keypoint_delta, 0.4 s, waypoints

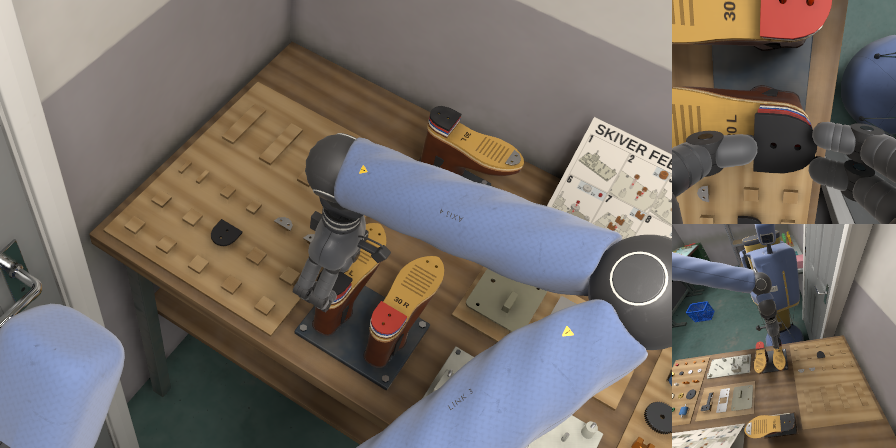R 91 1210 763, 0 100 0, -54 0 -84, 41, tips 0 -32 160, 15 31 161, -15 31 160. Base. Camera 1384, 6 81 59, 100 -8 0

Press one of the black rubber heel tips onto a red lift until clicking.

R499507500493500487509500513t500509495i500492497m500492497 B500500500
